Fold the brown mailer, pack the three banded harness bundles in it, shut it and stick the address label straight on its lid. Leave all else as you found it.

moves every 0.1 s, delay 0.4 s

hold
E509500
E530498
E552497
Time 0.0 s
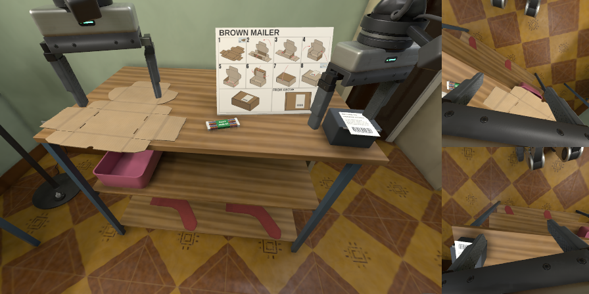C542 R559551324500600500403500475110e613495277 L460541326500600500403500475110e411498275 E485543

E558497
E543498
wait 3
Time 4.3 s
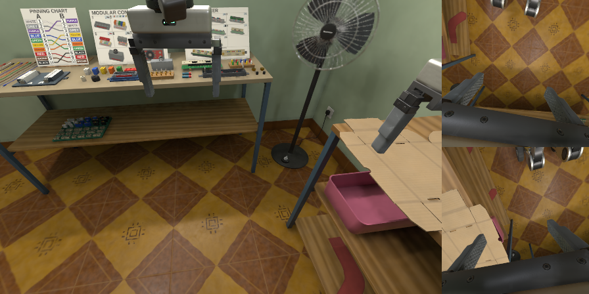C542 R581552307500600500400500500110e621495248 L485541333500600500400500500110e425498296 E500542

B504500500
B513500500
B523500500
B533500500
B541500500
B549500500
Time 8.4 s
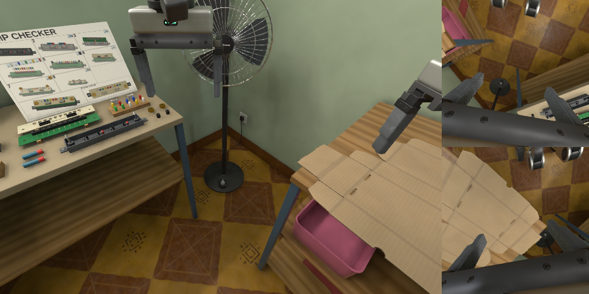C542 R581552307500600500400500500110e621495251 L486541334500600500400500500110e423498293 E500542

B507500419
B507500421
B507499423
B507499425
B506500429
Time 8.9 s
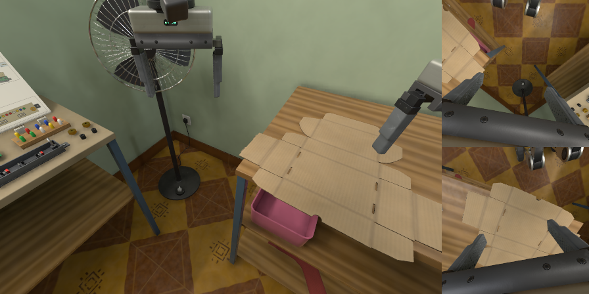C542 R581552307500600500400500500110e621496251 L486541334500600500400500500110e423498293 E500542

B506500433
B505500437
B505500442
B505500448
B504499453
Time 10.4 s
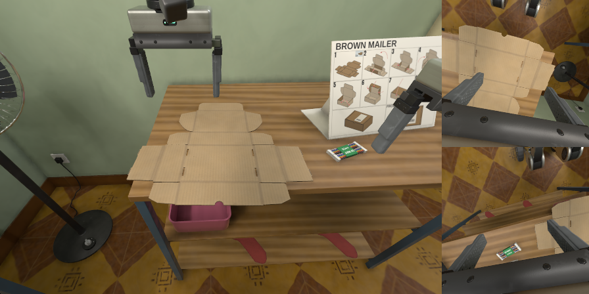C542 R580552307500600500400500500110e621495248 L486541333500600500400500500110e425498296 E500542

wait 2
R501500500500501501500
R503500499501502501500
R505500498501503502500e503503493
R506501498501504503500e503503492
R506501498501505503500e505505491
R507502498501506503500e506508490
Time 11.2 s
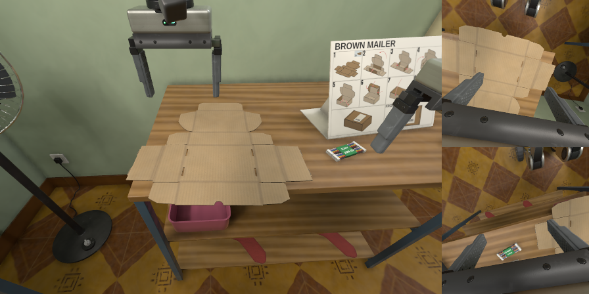C542 R581552307500600500400500501110e622495248 L485541333500600500400500500110e425498296 E500542

R507502497501507504500e506509489
R507503497501507506500e507511487
R506504497502507507500e508514486
R505505498502507507500e508516488
R503506498501507508500e508517489
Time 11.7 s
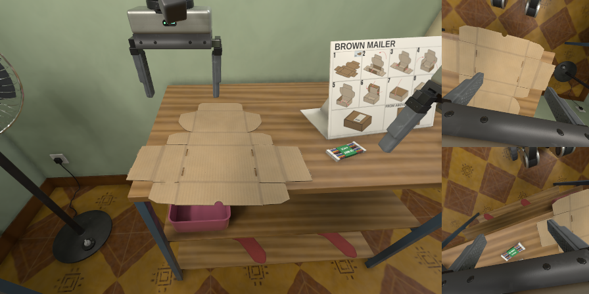C542 R583552306495600502400495508110e624498243 L486541333500600500400500500110e425498296 E500542

R501508498501507509500e507519490
R498509498501507509500e507522491
R495509499501506510500e507525493
R491509501500505511500e506525497
R487509502500503511500e505526501
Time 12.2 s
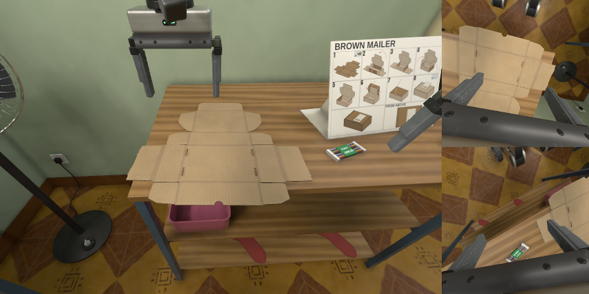C542 R587555305483598506404482521110e628506237 L486541333500600500400500500110e425498296 E500542

R483509503500502511500e505527502
R479508504500501512500e503526508
R474507505500500512500e502525513
R470505505499498511500e500526515
R467503505499496510500e498523520 Le500500500
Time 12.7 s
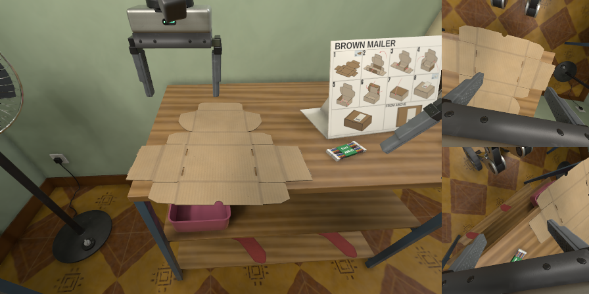C542 R583560305463592510413462532110e632520234 L485541333500600500400500500110e425498296 E500542

R465502505499495508500e498518523
R461500504499494507500e495515528
R460499502499493506500e494511528
R461498499499492505500e492507529
R461497497499491502500e491502531
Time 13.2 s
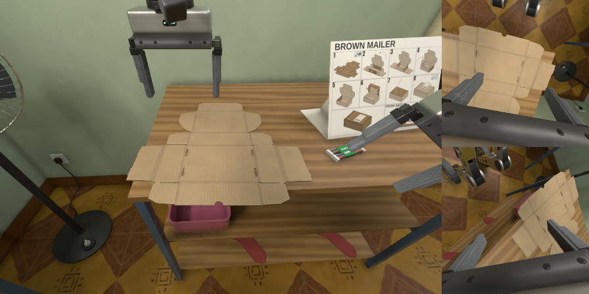C542 R568564307445583508422445531110e632534241 L486541333500600500400500500110e425498296 E500542

R462497496499491500500e488496534
R465497494500490499500e487491532
R468498492500491497500e486487530
R471500491500492495500e485482529
R475502491500492493500e485479526 Le500501500
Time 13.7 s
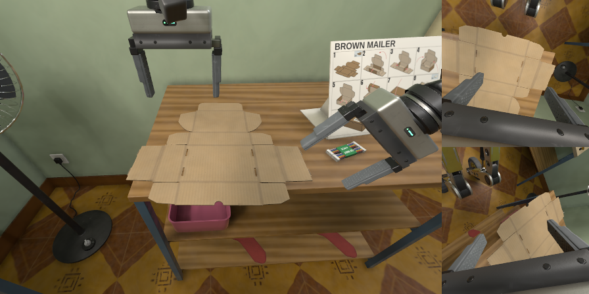C542 R547563308437577498424438521110e628539257 L485541333500600500400500500110e425498296 E500542

R480502491501493492500e485476522
R485503492502494490500e485473519
R489505493502495489500e484473517
R493506494502496489500e484471513
R497506495503497489500e484469509
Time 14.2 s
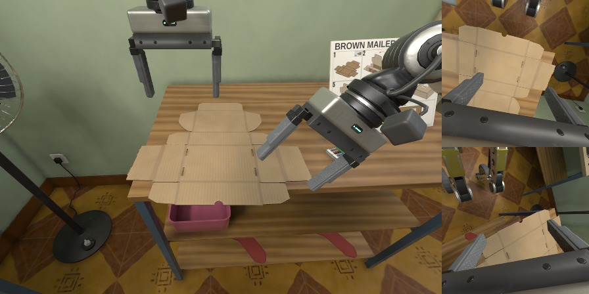C542 R529562304445582487417445508110e620531274 L485541333500600500400500500110e425498296 E500542

R500506497503498489500e483470507
R503506499503499488500e484471505
R506505501503500489500e485473502
R507504502504501489500e486474500
R508504502504501490500e487475498
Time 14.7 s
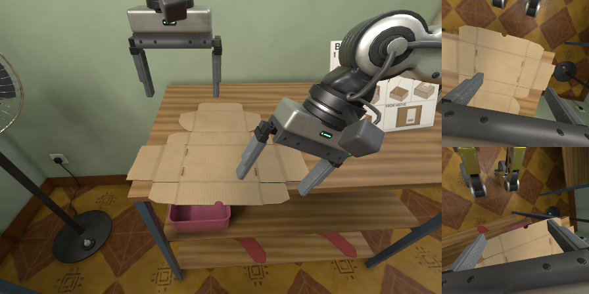C542 R524565300464592487407463498110e612515282 L486541333500600500400500500110e425498296 E500542

R510503503504501491500e488477496
R510502504503502492500e489480496
R509501504503502493500e490483496
R508500503503502493500e492486496
R508500503502502494500e493488496
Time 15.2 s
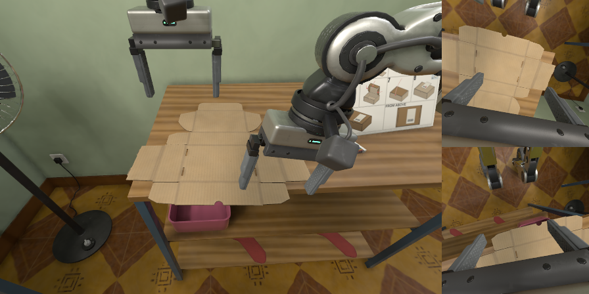C542 R527568301484598493401484497110e604500283 L485541333500600500400500500110e425498296 E500542

R507500503502501496500e495490496
R504500502502501498500e497493497
R502500501501501498500
hold
hold
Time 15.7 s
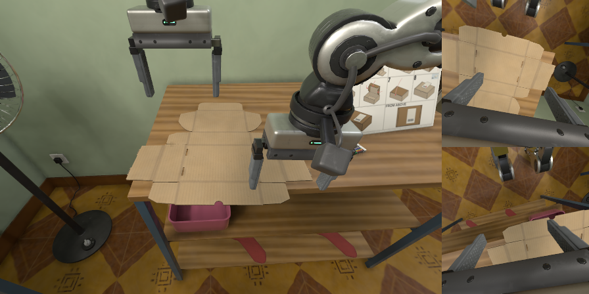C542 R532568302496600498400496499110e599491281 L485541333500600500400500500110e425498296 E500542

hold
R494503500 L503509503499484501500
R487507501 L506517506498468501500
R484509502 L507521507498463501500
R484508502500501500491 L507521507498463501496
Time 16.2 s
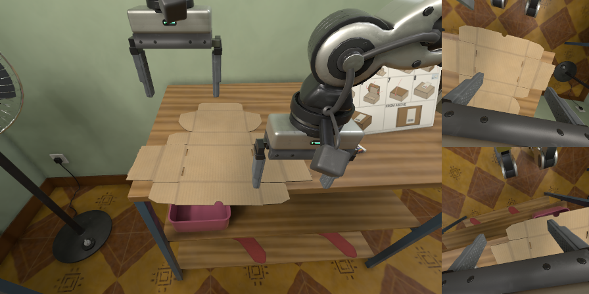C542 R533569303500600500400500501110e597490280 L486541333500600500400500500110e425498296 E500542

R484508501 L507520507498462501500e510502504
R484508501500501501500 L507519507498462501500e510501503
R484508502 L507519507498463502500
R484508502500501500500 L507520506498463502494
R484508502e482500508 L507521507498463503500
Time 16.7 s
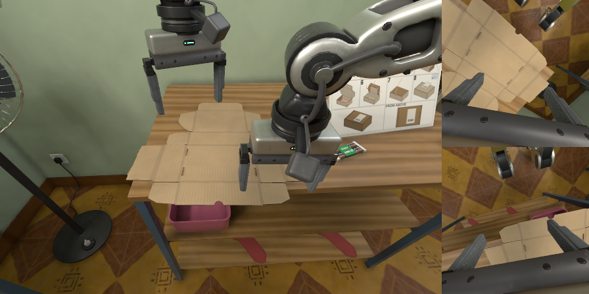C542 R527572304500600500400500501108e591490285 L488549336499600497413497450106e429500298 E500542

R484508502500501500481e482500507 L506520507498463504500
R485508502e484502508 L507520507498463504500
R485508501e485503508 L507520506498463503495
R484508502e485504507 L507520507498463504500
R485509502500501501500e484504506 L507520507498463504500
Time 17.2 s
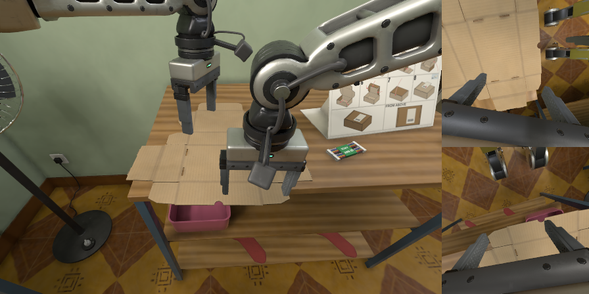C542 R519576304500600500400500503101e582490290 L492559340499600492461493408100e435503301 E500542

R485508502e485504506 L507520507498463505500
R485508501500501500481 L507519507498463505494
R488509501 L507520507498463506500
R491509502 L507520507498463507500
R494508501 L507520506498463507500
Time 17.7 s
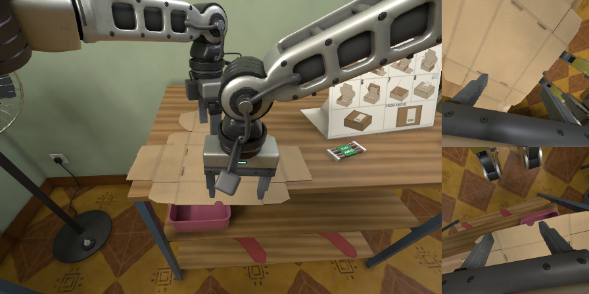C542 R510580306500600500400500504082e572492295 L496570344499599487532488406095e443507303 E500542

R496508501 L507520506499464507495
R497509501 L506520506499465506500
R497509501500500500487 L505520504498468505500
R498509501 L503520503499481504500
R499509500 L503520501500494501496
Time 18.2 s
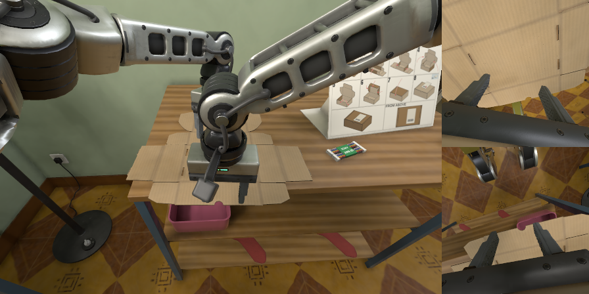C542 R504586306500600500400500505063e566495297 L500583348499598481590493457089e453515305 E500542

R499509500 L502519500
R499509501 L500519499
R500509501 L499519499
R501508501 L500519499
R500505500 L500511499
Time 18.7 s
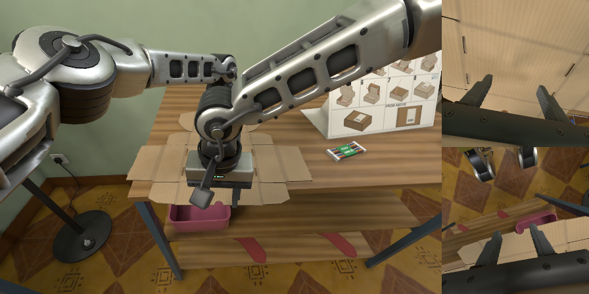C542 R502591307500600500400500505050e563498299 L503594350500598479600500500080e459523306 E500542

R500502500
hold
hold
R499506503 L500509499
R498513505 L500511499
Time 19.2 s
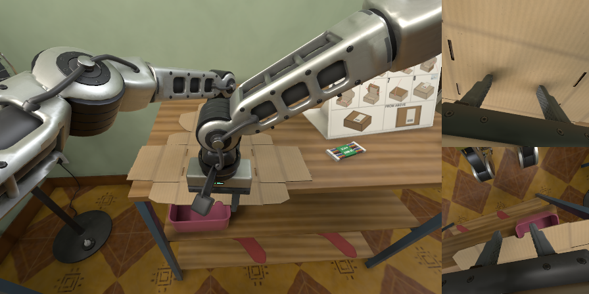C542 R502595307500600500400500505050e562500301 L502601350500598479600500500080e459527307 E500542

R499514504e494506503
R500512504e495504502
R500510504
R500508503
R500504504
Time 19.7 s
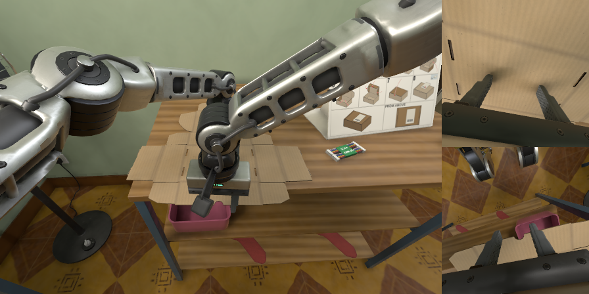C542 R502598308500600500400500505050e561502302 L502601350500598480600500500080e459527307 E500542

R499501506
R499500507
R500500506500500501500
R500499505500501503500
R500498505501501505500
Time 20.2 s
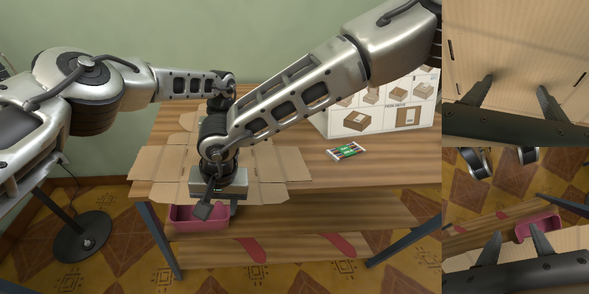C542 R502602310500600500400500505050e559505303 L502602350500598480600500500080e459527307 E500542

R500498505501500506500
R500498505501500506500
R501499504501498504500
R501499504501495502500
R501500504501493501500
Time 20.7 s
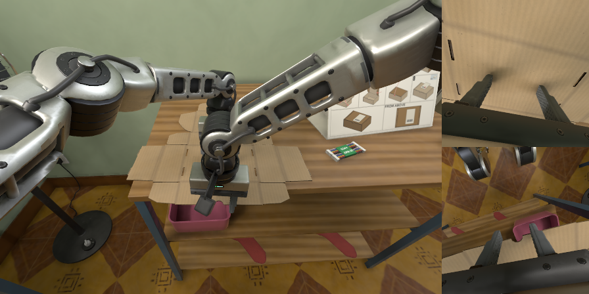C542 R501602311496600499400496505050e562505303 L502602350500598480600500500080e459527307 E500542

R501500504502493500500 L500512499
R500500504509495500500
R500499505516498500500
R500498504518499501500e486480492
R500498504519500501500e488488495
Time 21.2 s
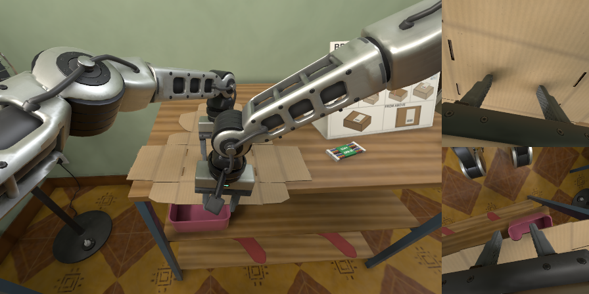C542 R502602311490599499401490499050e566506303 L502602350500598480600500500080e459527307 E500542

R500498504519500501500
R500498502518500501500
R500497502518500501500
R500495503518500501500
R500493504516500501500
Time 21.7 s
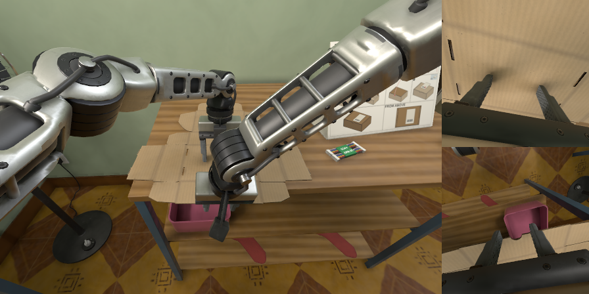C542 R502601311489597520401490493050e561499301 L502602350500598480600500500080e460528307 E500542

R499491505513500501500
R499490507510500500500
R500489510506501499500
R501492517503506496500e491491494
R501495523501511493500
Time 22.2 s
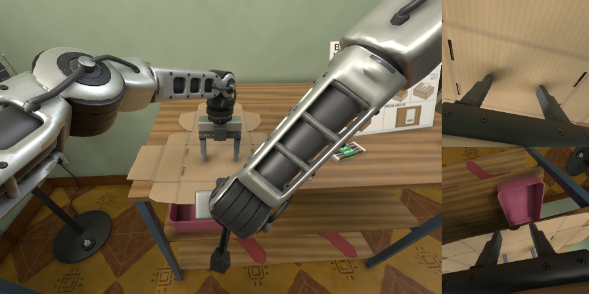C542 R502598313488582555401492490050e554499300 L502602350500598480600500500080e460528307 E500542

R500493523500508495500
R500490521
R500492522
R500496524
R500501526
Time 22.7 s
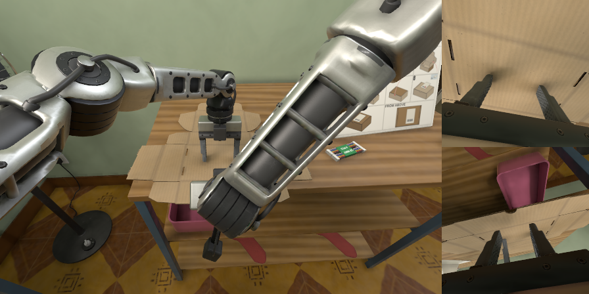C542 R502593319494576565400496495050e548496298 L502601350500598480600500500080e459527307 E500542

R500506525
R500511523e504514508
R500513519e507519510
R500509511e506514507
hold
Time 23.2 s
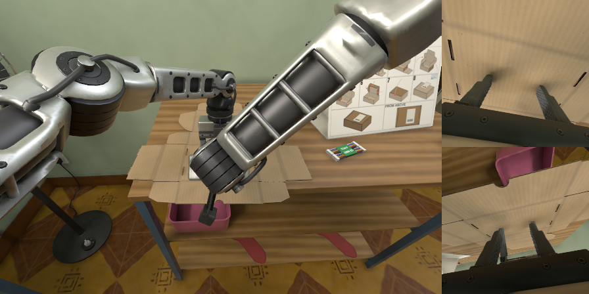C542 R502590332500576565400499500050e552495298 L502601350500598480600500500080e459527307 E500542

R500501502
hold
R500499498
R500488483499501500500 L500511498
R500476469498501502500
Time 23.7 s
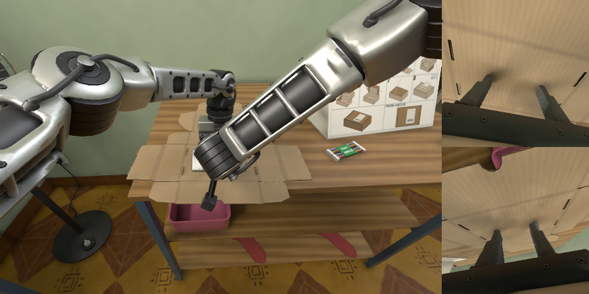C542 R502594340500576564400499500050e554502302 L502601350500598480600500500080e459527307 E500542

R500472468496504509500
R501474477493507515500 L500510498
R502481495490511519500
R502489511487513523500 L499507499
R502494520485514524500 L493495503500500500500
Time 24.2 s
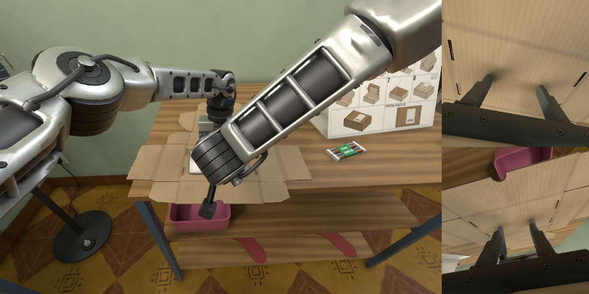C542 R502587330498578563400496501050e555497299 L502601350500598480600500500080e460527307 E500542

R502497520485514523505 L484483509501500500500
R502499516484516519500 L474481517505500499500
R503502512481519515503e513513502 L467490522508500498500
R503505511480520512500 L462496525509500498500
R503507510480519512506 L462497526509500498492
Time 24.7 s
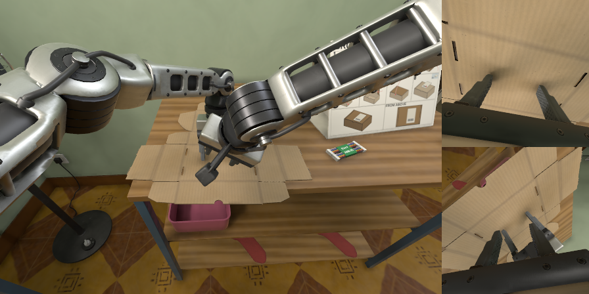C542 R503579331480585550410464525050e576497297 L501601350500598480600500500080e458526307 E500542

R503507510480519513500 L463497526510500499500
R503506510480520512505 L463497525510500499495
R503506510480520512500 L464498524510500498500
R503506510480520513505 L467501521509500498493
R502507510479520513500 L477509514506500499500
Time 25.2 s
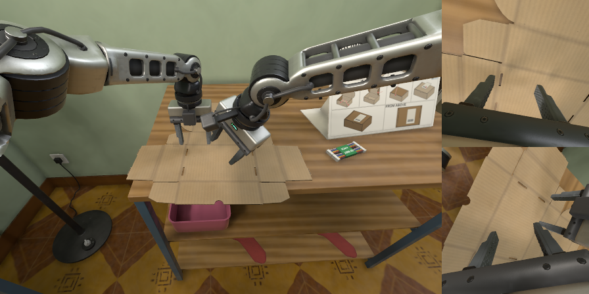C542 R505581338467591525442459571064e585506298 L481595364503600496600497500072e445521307 E500542

R501507509480519512505 L488515507
R501510509483517510500 L495511503
R502514508486514509505 L499504500
R502523505492508505500
R501531503
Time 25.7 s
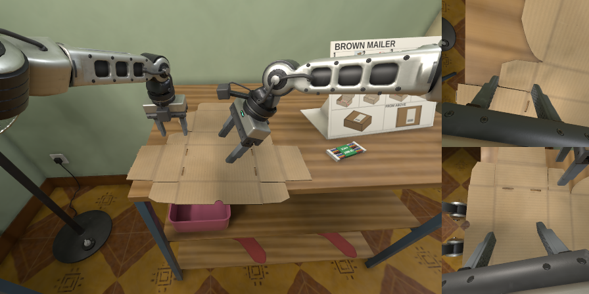C542 R506584344451587506483484597079e590519299 L465597374506599510600494499060e433521306 E500542

R500530502
R500526500e495511503
R500521500
R500517500500500500503
R500515500500500500500
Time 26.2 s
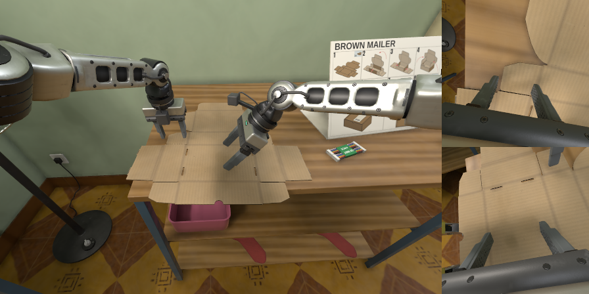C542 R506596347443582500501500600084e590530300 L464599374506599510600494499060e433523306 E500542

hold
hold
hold
hold
hold
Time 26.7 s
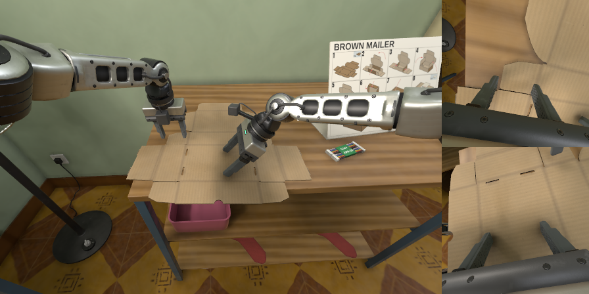C542 R506601348441581500500500600086e589534302 L464598374506599511600495499060e433523306 E500542

hold
hold
L500502503
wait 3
R500507500 L499498501
R500499500 L499495501
R499492500 L500493501
